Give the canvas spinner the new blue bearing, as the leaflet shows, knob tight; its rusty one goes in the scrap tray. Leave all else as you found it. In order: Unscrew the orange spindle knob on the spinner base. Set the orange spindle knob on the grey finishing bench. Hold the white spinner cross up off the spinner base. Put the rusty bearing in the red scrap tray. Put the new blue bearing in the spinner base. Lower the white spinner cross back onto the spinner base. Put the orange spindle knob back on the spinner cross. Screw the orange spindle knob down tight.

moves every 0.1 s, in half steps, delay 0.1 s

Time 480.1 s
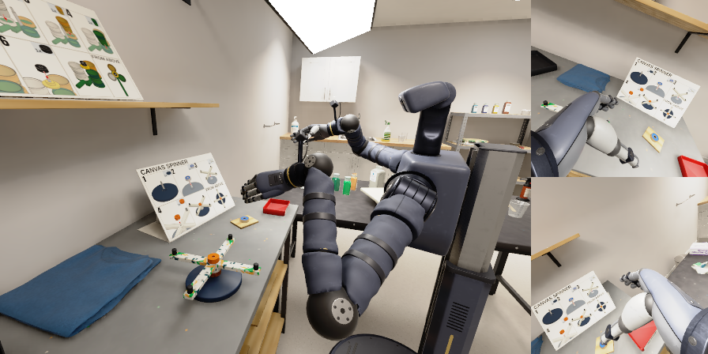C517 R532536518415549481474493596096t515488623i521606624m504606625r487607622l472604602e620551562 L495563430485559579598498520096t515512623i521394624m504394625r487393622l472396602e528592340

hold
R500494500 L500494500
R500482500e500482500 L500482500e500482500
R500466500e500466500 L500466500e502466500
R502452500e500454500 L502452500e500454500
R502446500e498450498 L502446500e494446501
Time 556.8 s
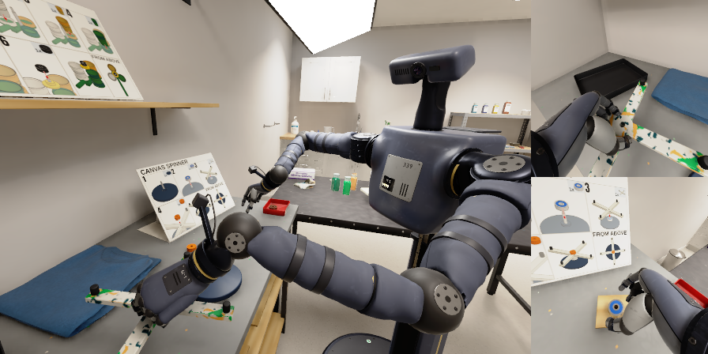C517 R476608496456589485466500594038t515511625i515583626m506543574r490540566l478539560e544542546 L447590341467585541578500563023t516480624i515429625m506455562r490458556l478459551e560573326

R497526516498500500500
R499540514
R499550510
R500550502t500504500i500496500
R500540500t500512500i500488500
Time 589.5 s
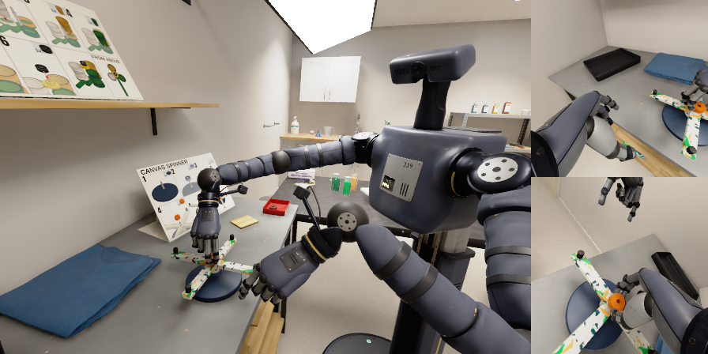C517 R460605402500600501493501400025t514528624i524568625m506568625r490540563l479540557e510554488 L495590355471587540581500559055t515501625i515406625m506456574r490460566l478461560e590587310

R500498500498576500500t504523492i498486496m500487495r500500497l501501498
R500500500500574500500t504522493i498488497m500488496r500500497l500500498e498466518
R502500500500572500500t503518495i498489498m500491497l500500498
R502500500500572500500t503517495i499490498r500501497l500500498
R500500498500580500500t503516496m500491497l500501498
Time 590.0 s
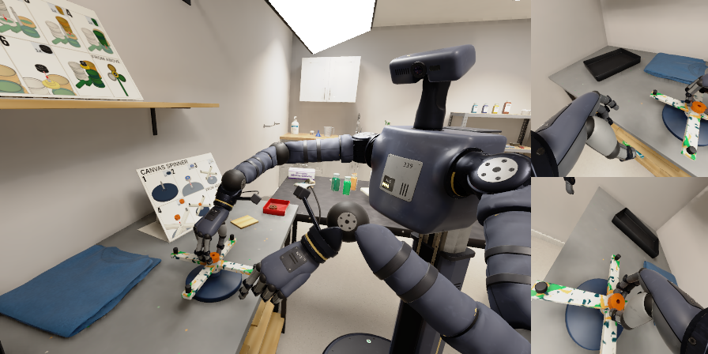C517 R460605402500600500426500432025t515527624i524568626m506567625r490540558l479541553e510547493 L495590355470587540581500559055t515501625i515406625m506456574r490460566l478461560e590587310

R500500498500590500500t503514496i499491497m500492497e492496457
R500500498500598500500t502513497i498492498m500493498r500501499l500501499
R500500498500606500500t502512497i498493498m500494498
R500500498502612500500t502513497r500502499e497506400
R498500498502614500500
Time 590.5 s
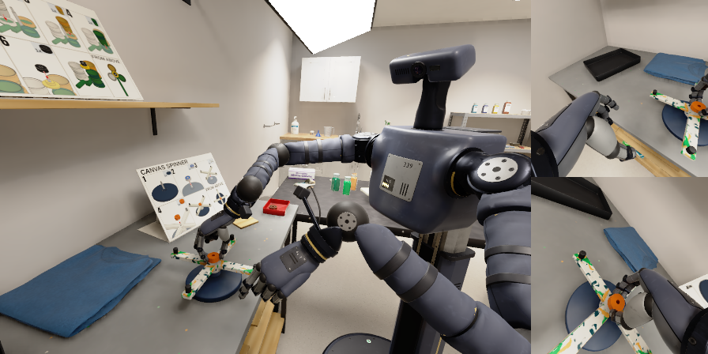C517 R460605402500600499400500507025t514526624i524567625m506566625r490541557l478542551e508548475 L495590355471587540581500559055t515501625i515406625m506456574r490460566l478461560e590587310

R498500498502612500500t503515496
R498500498500608498500e522510384
R498500498500598498500t503511498i499496499m500496499
R500500498502572500500t502503500i500499500m500499500
R500500498502534500500t501499500i500501500m500501500
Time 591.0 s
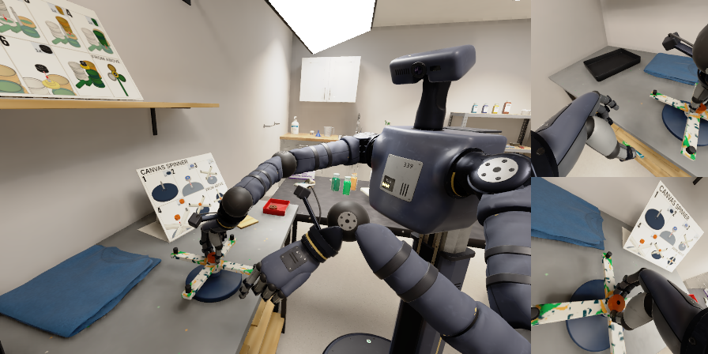C517 R459605402499600500448500585026t512525624i523566625m506567625r490543556l478542551e514550448 L495590355470587540581500559055t515501625i515406625m506456574r490460566l478461560e590587310

R500500498500478498500t501498500i500502500m500502500
R502500500500434498500t501497500i500504500m500503500e475494576
R502502502500410498500t501495500i500504500m500504499
R504502502500402498500t501496500i500505500m500505499r500498503l500500503
R504500500500398498500t502497500m500503500r500498506l500499504e485486604
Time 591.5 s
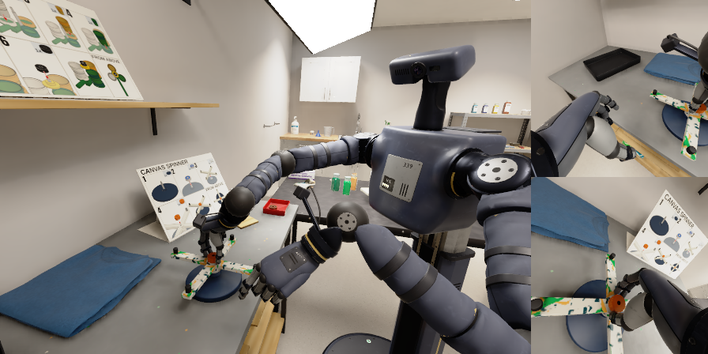C517 R459606402500600500418499557035t513521625i523571625m506572625r490542556l478542551e509549465 L495590355471587540581500559055t515501625i515406625m506456574r490460566l478461560e590587310

R502498500500398500500t501499500r500498505l501497504
R502500502500398500500t501500500l501498504
R502502504500398498500m501500500r500500502l500500503e503492584
R502500502498402498500r500500502l500500503
R500498502498408498500r500500502e507490554
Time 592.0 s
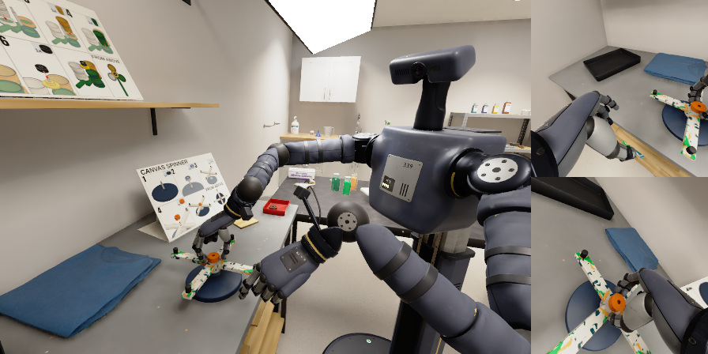C517 R460606402499600501406500466039t515519625i523574625m506574625r490540563l479540557e509546488 L495590355471587540581500559055t515501625i515406625m506456574r490460566l478461560e590587310

R498498502498414498500r500500502
R496498500498422500500r500500502l500500501
R498498500498426500500
R498500500500428498500
R498500500500428498500
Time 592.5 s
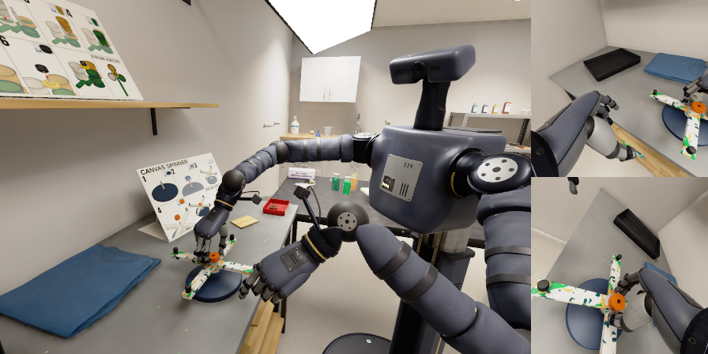C517 R460605402499600501454500411039t515519625i523574625m507574625r490540565l478539559e510548492 L495590355470587540581500559055t515501625i515406625m506456574r490460566l478461560e590587310

R498500500498426500500t500504500i500497500m500496500
R498498500498418500500t500506500i500495500m500495500e499532440
R498500502500412500500i500495500m500495500
R500502500500426500500t500505500i500495500m500494500
R502500500500452502500t500501500i500499500m500499500
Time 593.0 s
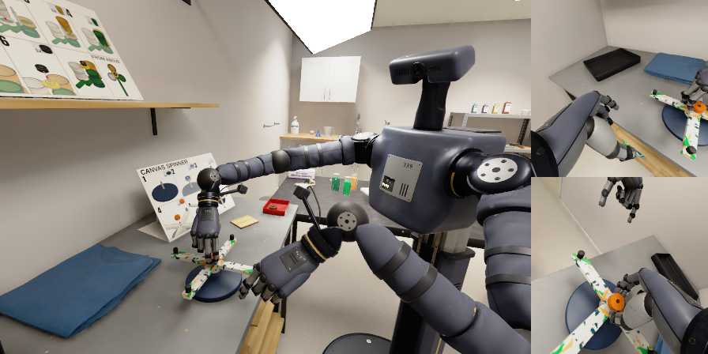C517 R460605402500600500525500403030t515525625i523570626m507569626r490540565l478539560e509554475 L495590355471587540581500559055t515501625i515406625m506456574r490460566l478461560e590587310

R502498502500484502500t501512497i500494499m499495498r500500499l501500499
R500500502502512500500t502526491i499489496m499490495r500500497l501500497
R498500502502544500500t503530489i498487496m499487495
R500500500500574502500t502526491i498488496m500487495r500500497
R500500500500586502500t502524492r500500497l500500498
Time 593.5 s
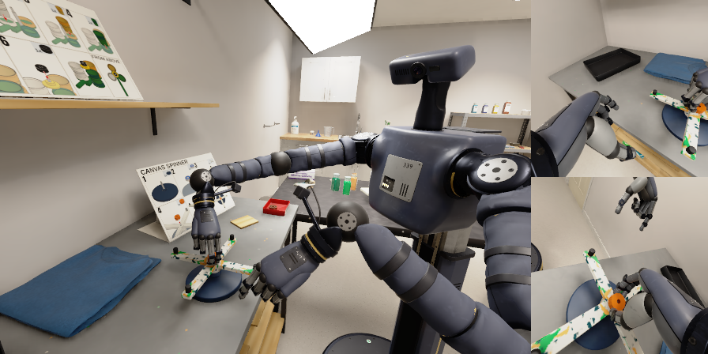C517 R460606403500600501509501400024t516528624i524567625m506568625r491540562l479539557e509555482 L495590355470587540581500559055t515501625i515406625m506456574r490460566l478461560e590587310

R500498500498582500500t502526491i498487496m500486495l500500498
R498498498498576500500t502524492i498488497m499487496r500500497l500500498
R500498498498574500500t502522493i499489497m499488496r500500497l500501498e498460528
R500500500500574500500t501521493i499490497m500489496l500501498
R500500500500576500500t501520494i499491498m500490496r499501498l500501498
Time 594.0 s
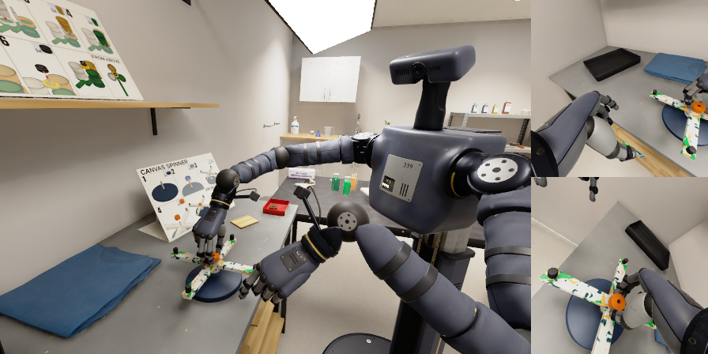C517 R460606402500600500441500419024t515527624i524566625m506567625r491540558l479540553e510548493 L495590355470587540581500559055t515501625i515406625m506456574r490460566l478461560e590587310

R500500498500580500500t501516495i498493498m500491497l500501498
R498500498500586500500t502517495i498492498
R498500498500594500500r500501499
R498500498500604500500t502515496i499493498m500492497l500501499e494504430
R496500500500610500500t502518495i499492498m500490497r500502499
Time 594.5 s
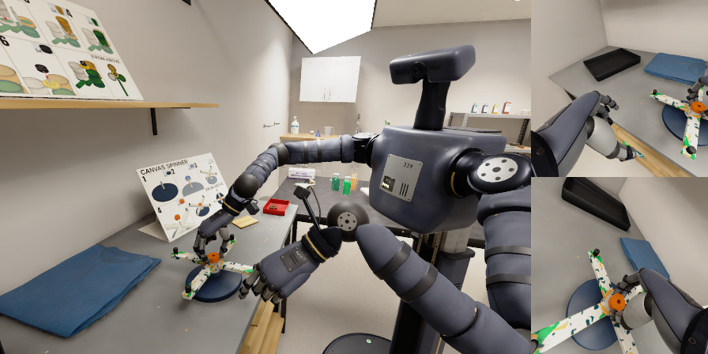C517 R460606402500600500402500479025t514527624i524566625m506568625r490541557l478541552e508548482 L495590355471587540581500559055t515501625i515406625m506456574r490460566l478461560e590587310

R496500500500614500500t502520494e501504394
R496500500500614500500i499492498
R498500500502610500500t503520494
R498500500502604500500t503518495i499494498m499492497
R498500500500582500500t502508498i499497499m500496498
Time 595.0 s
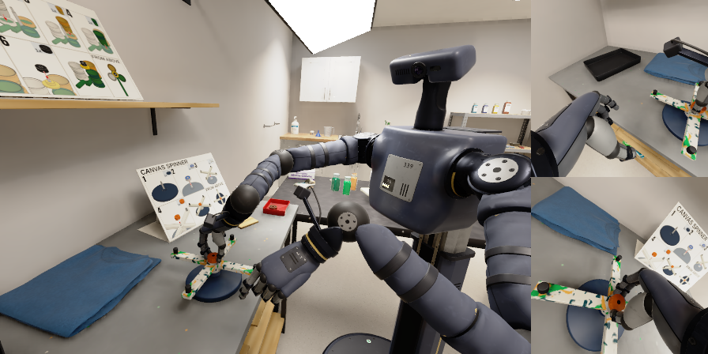C517 R460606402499600500438500578025t513527624i524565625m507567625r490543556l478542551e512551454 L495590355470587540581500559055t515501625i515406625m506456574r490460566l478461560e590587310

R500500500500552500500t500499500i500501500m501500500
R500500502500526500500t501498500i500502500m500501500
Rt501497500i500503500m500503500
Rt501497500i500504500m500504500
Rt501495500i500505500m500505500r500498502l500499501
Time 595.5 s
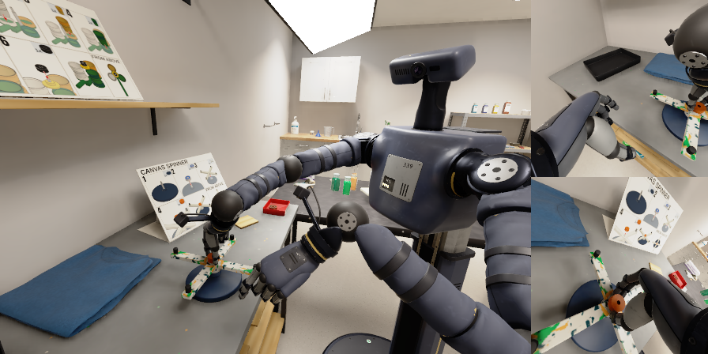C517 R459606402499600500459499591031t513523624i524568625m507570625r490543556l478542551e515551445 L495590355471587540581500559055t515501625i515406625m506456574r490460566l478461560e590587310

Rt501497500i500504500r500498506l501498505
Ri500503500r500500505l501497505
Rt501500500r500500503l501498505
R502500498r500500502l500500503
Rr500500502l500500503
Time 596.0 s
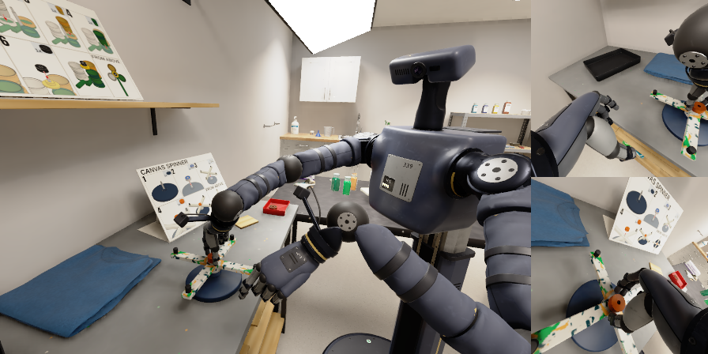C517 R460606402499600500459499591039t515520624i524573625m507574625r490541561l479539557e515551445 L495590355471587540581500559055t515501625i515406625m506456574r490460566l478461560e590587310

Rr500500502
Rr500500502
Rr500500502
R500500500500490500500
R500500500500456500500r500499501e478494552
R500500502500426498500r500499501
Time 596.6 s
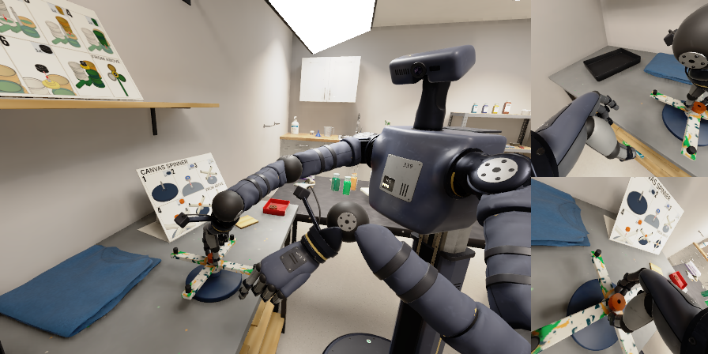C517 R460606401499600500447499585039t515520624i524573625m507574625r490541565l478539559e513551449 L495590354470587540581500559055t515501625i515406625m506456574r490460566l478461560e590587310

R502498504500408498500
R502498504500402500500
R502500502500400500500e485484602
R502500500500398500500
R502498500498398498500
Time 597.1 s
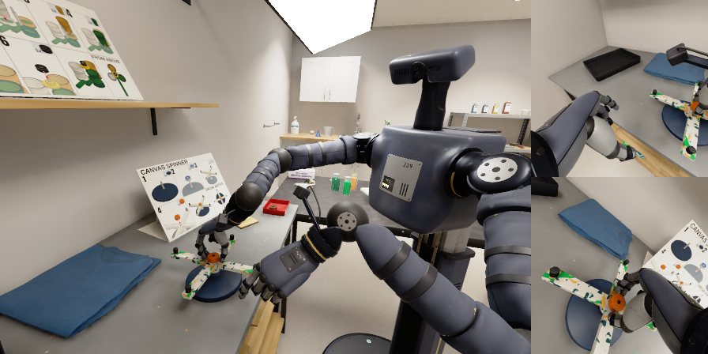C517 R460606402499600501401499511039t515520624i524573625m507574625r490540566l478539559e508548476 L495590355471587540581500559055t515501625i515406625m506456574r490460566l478461560e590587310

R500498502498398498500
R500500502498400500500e508496572
R498500502498404500500e506486552
R498498502498412500500
R496498500498422500500
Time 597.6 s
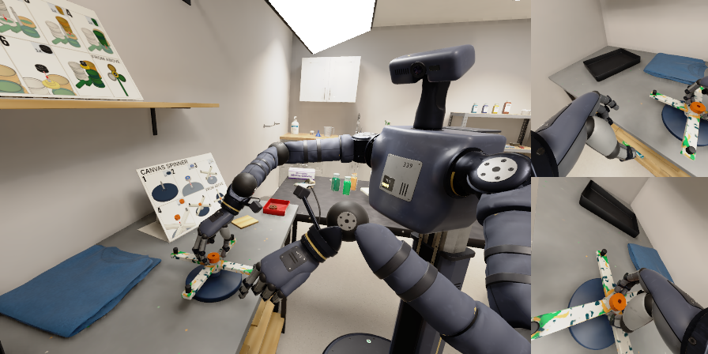C517 R461606402500600501430500429039t515520624i524573625m507574625r490540566l478539559e509547492 L495590355470587540581500559055t515501625i515406625m506456574r490460566l478461560e590587310

R496498500498426500500
R496498500500428500500 L500500500
R498500500500428500500
R498500500500424500500t500505500i500496500m499495500
R498500500500416500500
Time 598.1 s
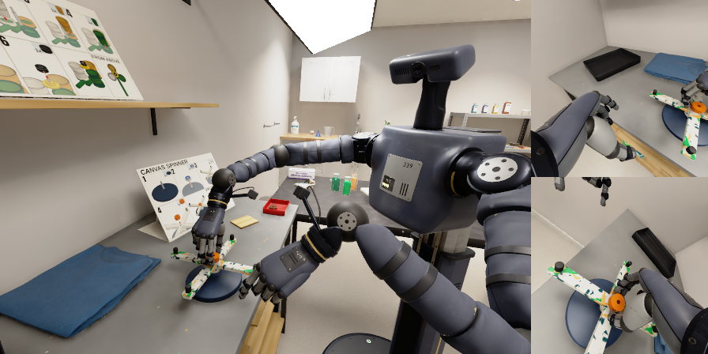C517 R460606402500600500484500401039t515520624i524573625m507574625r490540566l478539559e509552487 L495590355470587540581500559055t515501625i515406625m506456574r490460566l478461560e590587310

R500500500500414500500m500495500
R502500500500434500500t500504500i500496500m500495499
R502500500500460500500m500499499
R500500502500492500500t500499500i500496500
R500500502500520500500t500507499i499498500m500497499
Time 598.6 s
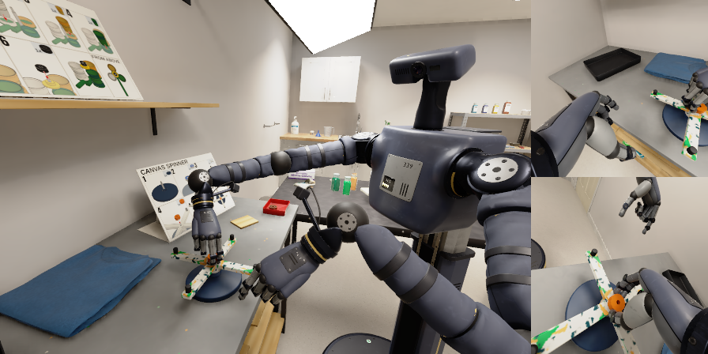C517 R460606402500600500539500408028t515525624i524567625m506568625r490540566l478539559e509553472 L495590354471587540581500559055t515501625i515406625m506456574r490460566l478461560e590587310

R498500502502554502500t502522494i498492498m500489497r500501498l501500498
R498500502502578502500t503527491i498489497m500486496r500500497
R500500500500584500500t502525491i498488496m499487495l501500497
R500500500498580500500t502526491i498486496m499484495r500500497
R500500498498578500500t502526491m499484494r500500497l500500498e499462540
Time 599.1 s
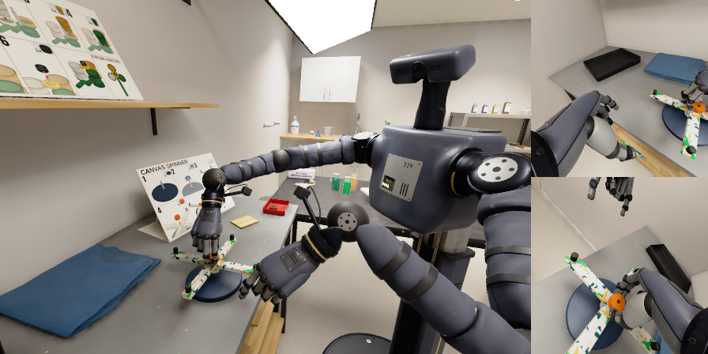C517 R460606402500600501475501403024t516528624i523566625m506567625r490540562l479539556e510553490 L495590355470587540581500559055t515501625i515406625m506456574r490460566l478461560e590587310

R500500498498576500500r500500497l500500498
R502500500500574500500t501524492i499489497m500487495r500500497l500501498
R502500500500572500500t500520493i499491497m500489496l500501498
R500500498500578500500t500516495i499492498m500490497r500501497l500501498
R500500498500588500500t500515496i499493498m500491497l500501498
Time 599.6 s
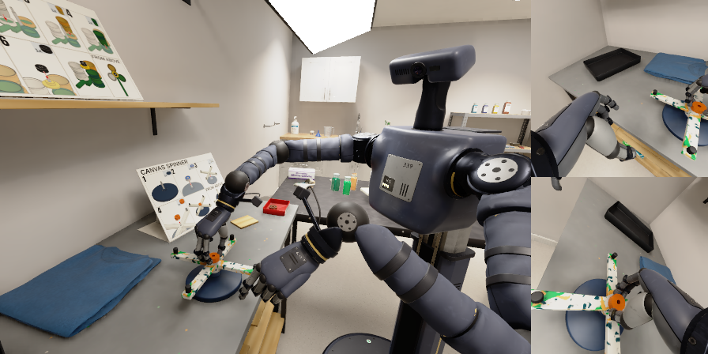C517 R460606402500600500424500435024t515527624i524566625m506567625r490540559l479540553e509546491 L495590354471587540581500559055t515501625i515406625m506456574r490460566l478461560e590587310

R500500500500598500500t501515496i499494498e493502444
R500500498500606500500r499501499l500501499
R500500498500612500500l500501499e498506406
R500500498500614500500t501517495i499493498m500490496r499501499
R500500498500612500500t502519495m500489496r500502499
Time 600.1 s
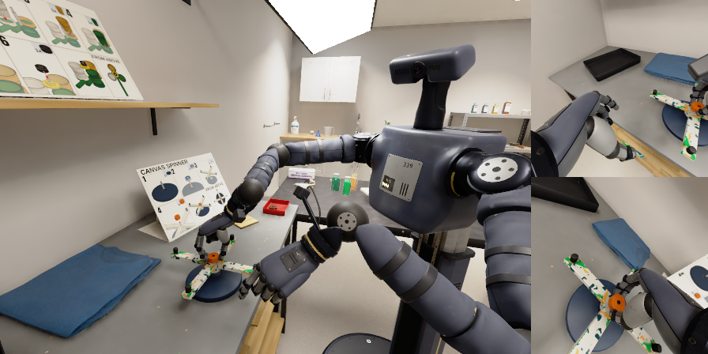C517 R460606402499600499406499534025t515526624i524566625m506567625r490542556l478542551e508548470 L495590355470587540581500559055t515501625i515406625m506456574r490460566l478461560e590587310

R500500498500608498500e520512386
R500500498500602498500t502516496m499491497r500501500
R502500498502576498500t501506499i500498500m500497499r500499500
R502500498502544498500t501500500i500501500m500501500
R502500500500490498500t501498500i500502500m500502500
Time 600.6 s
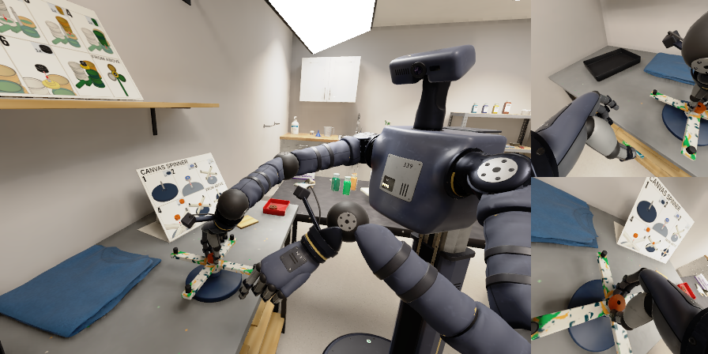C517 R459606402499600500453499588026t513526624i524566625m506568625r490542556l478542551e514550446 L495590355471587540581500559055t515501625i515406625m506456574r490460566l478461560e590587310

R504500500500440498500t501497500i500503500m500502500e476494570
R504502502500412498500t500495500i500504500m500503500
R504502502500404498500t500495500i500505500m500504500r500499504l500499501
R502500500500400500500t501497500i500504500l501498505e483484602
R502498500500398500500i500503500r500499507l500498504
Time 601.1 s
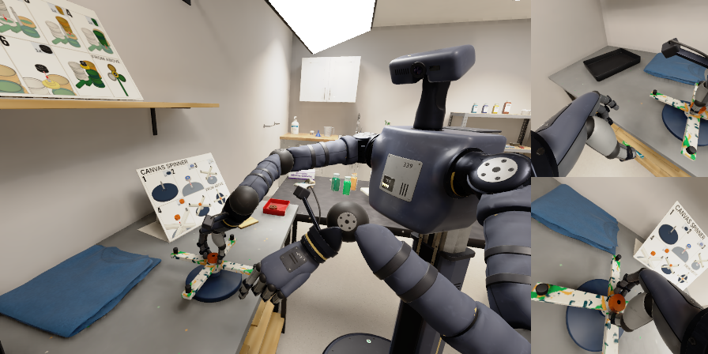C517 R460606402499600501406499535037t514520624i524572625m506573626r490541559l478541552e508548469 L495590355471587540581500559055t515501625i515406625m506456574r490460566l478461560e590587310

R502500502500398498500r500499505l501499506
R502500502498398498500r500499504e504494588
R502498502498402498500r500500502l501499504
R500498500498408500500r500500502l500500502e507488556
R500500500498414500500l500500501
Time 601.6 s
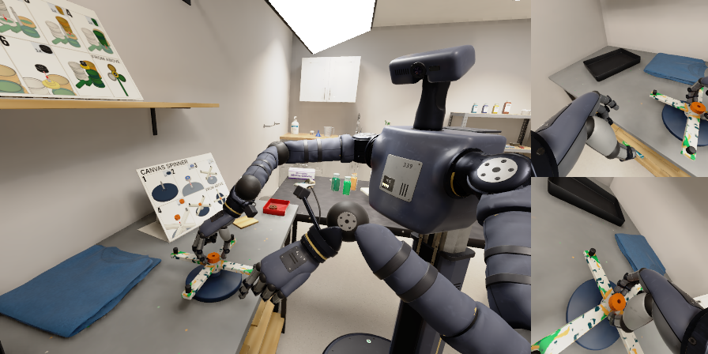C517 R461606402500600501415500447039t515520624i524574625m506574626r490540565l479539559e509545490 L495590355471587540581500559055t515501625i515406625m506456574r490460566l478461560e590587310

R496498500498422500500
R498498500498428498500
R496498500498430498500
R498500500500428500500
R500500500500426500500t500501500m500499500
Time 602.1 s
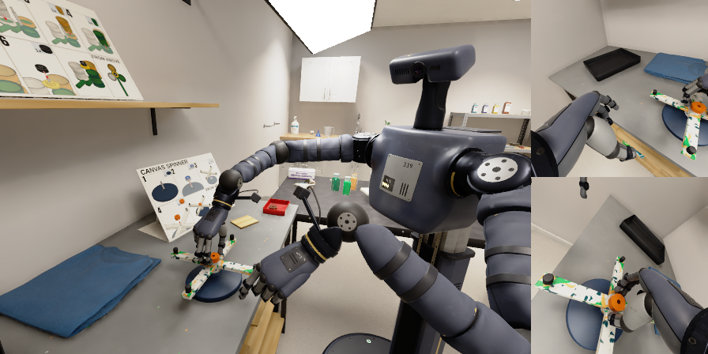C517 R460606402500600500469500405039t515520624i524574625m506574626r490540566l479539559e509549491 L495590355471587540581500559055t515501625i515406625m506456574r490460566l478461560e590587310

R498498500500422500500t500505500i500496500m500495500e499538446
R498500500500414500500
R500502500500420500500t500504500i500496500m500494500
R500500500500442500500t500504500i500496500m500495500
Rt500504500i500496500m500499499
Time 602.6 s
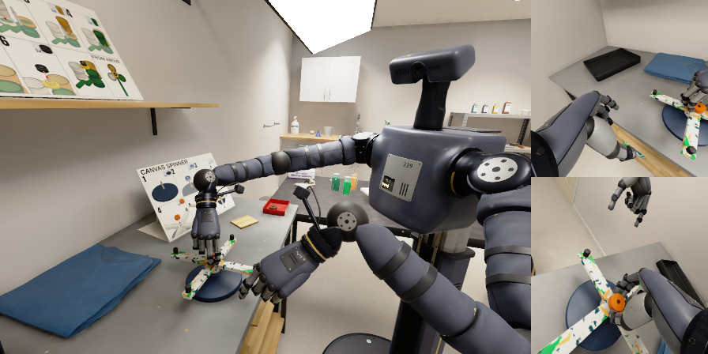C517 R460606402500600500536500407029t515525624i524569625m506568626r490540566l479539559e509553472 L495590354471587540581500559055t515501625i515406625m506456574r490460566l478461560e590587310

R502500502500504500500t500499500i500499500m500500499
R500500502500534502500t501513497i499496499m500493498r500500499l500500499
R500500502502564502500t503526491i498490497m500486495r500500497l500500497
R502500502500582500500t504532488i498486496m500484494l501500497
R502500500498584500500t504530489r500500497e504486574
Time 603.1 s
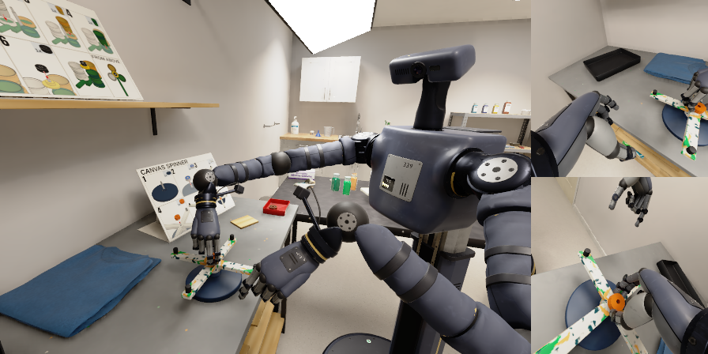C517 R460606402500600501498501400024t514528624i524567625m506567625r490540563l479539557e510555485 L495590355471587540581500559055t515501625i515406625m506456574r490460566l478461560e590587310

R504498498498578500500t504528490i498486496m499484494r500500497l501501498
R504498498500576500500t504525491i498487496m499485494l500500498e499462532
R504500498500574500500t504522493i498489497m499487496r500500497l500500498
R504500498500574500500t505520494i498491498m500489496r500500497l500500498
R502500498500574500500t505517495i498492498m500490497l500501498
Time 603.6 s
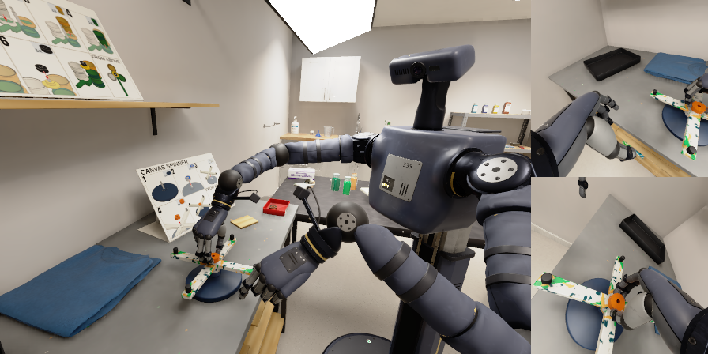C517 R460606402500600500439500421024t514527624i524567625m506567625r490540560l479540554e510547493 L495590355471587540581500559055t515501625i515406625m506456574r490460566l478461560e590587310

R502500496500582502500t504515496i499493498m500491497r500501498l500501498
R502500496500590502500t504514496l500501498e492496455
R502500496500600500500t503514496
R499500494500608500500t503516496r499501499l500501499
R499500494500612500500t503518495i498491498m499490496e499506398
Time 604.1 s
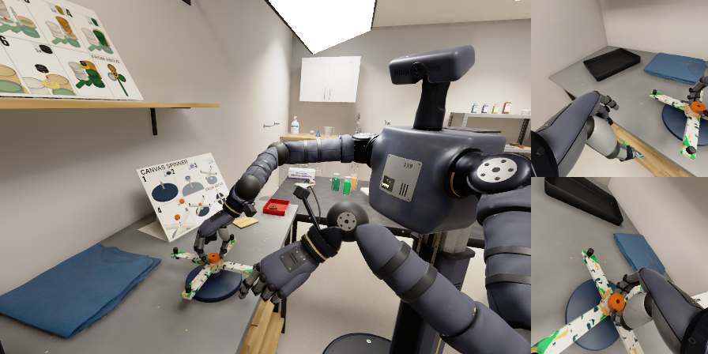C517 R460606402500600499400500491025t515527624i524567625m506566625r490541557l478541552e508548480 L495590355471587540581500559055t515501625i515406625m506456574r490460566l478461560e590587310

R500498496502614502500t504520494m499490496r500501499
R498498496502610500500r500502499
R498498496502604500500
R498498496502592500500t503514497i499494499m500493498r500501500
R500498496502566502500t501503500i500499500m500498500r500499500
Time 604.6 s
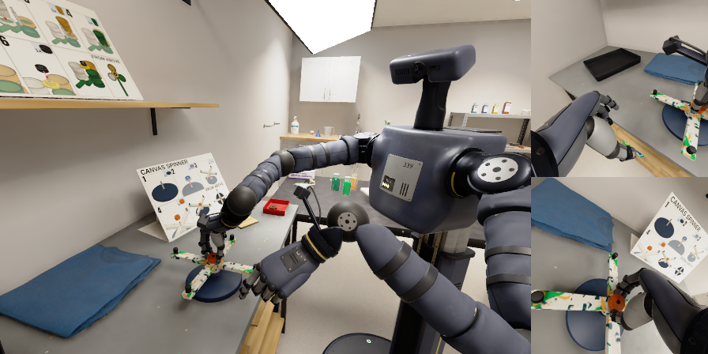C517 R460606402500600500438500578025t514527624i523567625m505566625r490543556l478542551e513551451 L495590355470587540581500559055t515501625i515406625m506456574r490460566l478461560e590587310

R500500498500538502500t501499500i500501500m500501500
R500500498500516500500t501497500i500502500m500502500r500499500
Rt501496500i500503500m500503500
Rt501495500i500505500m500505500r500499501l500500501
Rt501496500m501505499r500500503l501498503
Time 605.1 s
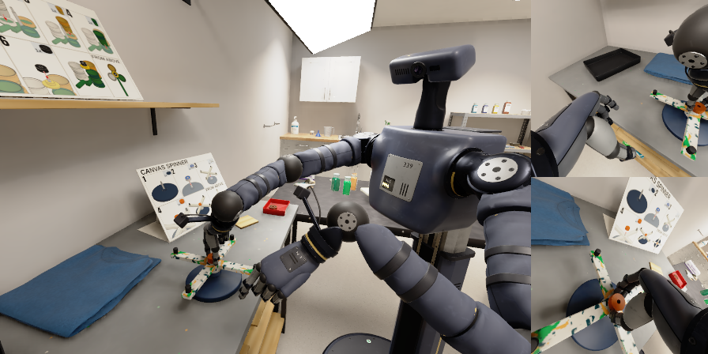C517 R460606401500600500459500591034t514522624i523571626m505571626r490541556l478542551e515551445 L495590355471587540581500559055t515501625i515406625m506456574r490460566l478461560e590587310

Rr500499504l500499503
R500498500500488500500m501501500r500499507l501498505
R500498500500454500500l500499503e477490554
R500500502500422500500r500500504l500500503
R500500504500406500500r500500502l500500502
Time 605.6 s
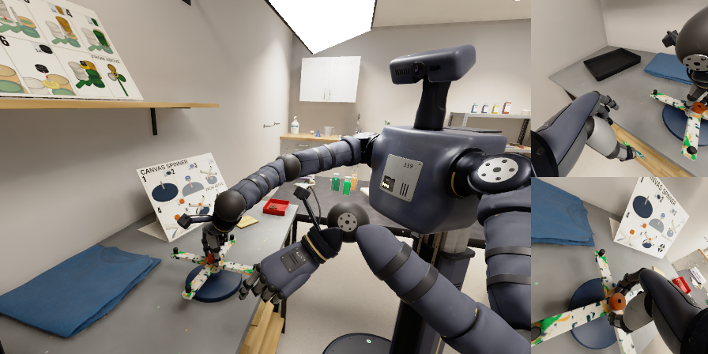C517 R460606401499600500440499580039t515520624i523574625m506574625r490540564l478539557e511550455 L495590354471587540581500559055t515501625i515406625m506456574r490460566l478461560e590587310

R502500504500402500500r500500502
R502500502500400500500l500500501e487488604
R502500500500398498500l500500501
R502500500500398498500
R502500502498400498500e505494584
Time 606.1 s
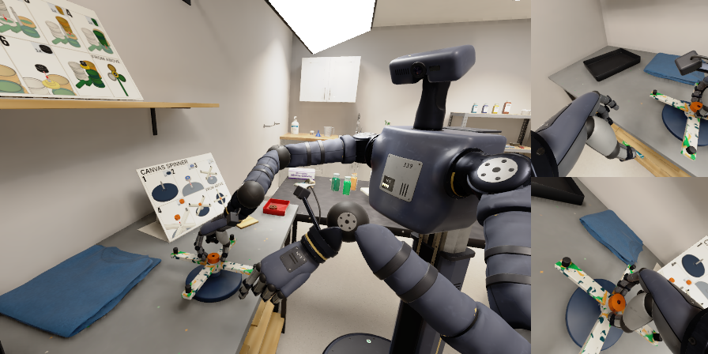C517 R460606402500600501401500490039t515520624i523574625m506574625r490540566l478539559e508548481 L495590355470587540581500559055t515501625i515406625m506456574r490460566l478461560e590587310

R500498502498404500500
R498498502498408500500e506484552
R498500500498416500500
R496498500498426500500
R496498500498430498500
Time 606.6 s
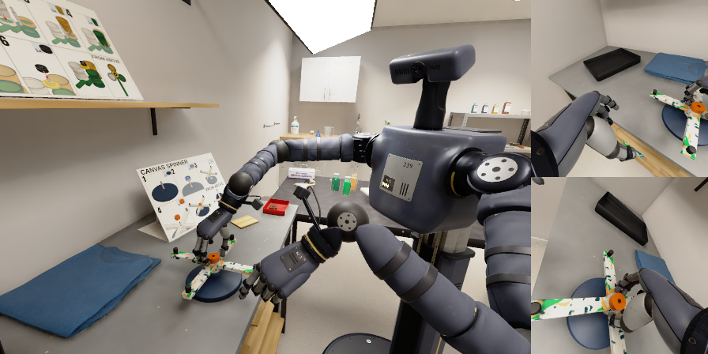C517 R461606402499600501439500421039t515520624i523574625m506574625r490540566l478539559e509546493 L495590355471587540581500559055t515501625i515406625m506456574r490460566l478461560e590587310

R496498502498430498500
R498500502500428500500
R498500500500426502500t500504500i500496500m500496500
R500500498500418500500t500505500i500495500m500495500e498534434
R500500500500412500500i500495500m500495500
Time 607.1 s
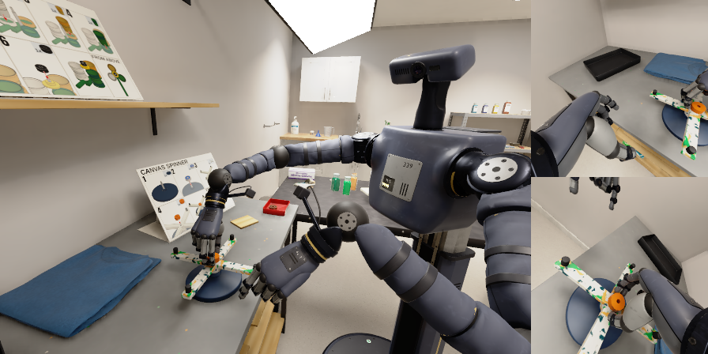C517 R460606402500600500503500400033t515523624i523570625m506571625r490540566l478539559e509553484 L495590355470587540581500559055t515501625i515406625m506456574r490460566l478461560e590587310

R502502500500428500500t500504500i500495500m500495500
R500500500500454500500t500504500i500496500m500496500
R500498500500486500500t501511498i500495499m500495498r500500499l501500500
R500500502502514502500t502526492i499488496m499489495r500500497l501500498
R500500502502548502500t503533487i498485494m499486493
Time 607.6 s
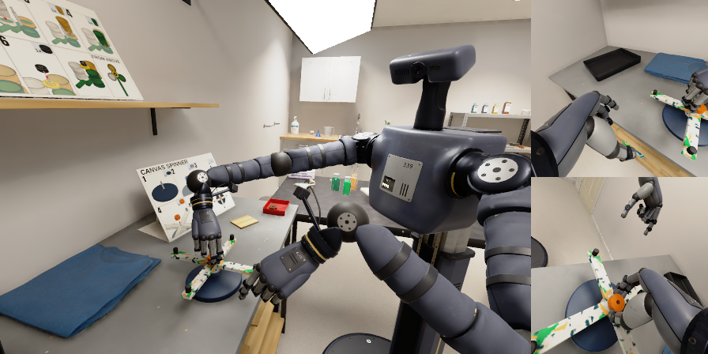C517 R460606402500600500536500407027t516525625i524566625m506567625r490540566l479539559e509554473 L495590354470587540581500559055t515501625i515406625m506456574r490460566l478461560e590587310

R500500500500578500500t502528490i498488496m499488495r500500497l501500497
R500498500498588500500t502521494i498490498m500490497r500500497
R500498500498582500500t502522493i498489497m500488496r500500497l500500498
R500500498500574500500i498488497r500500497l500500498e501474540
R500500498500572500500t501519494i498490497m500490496r500500497l500500498e498460524
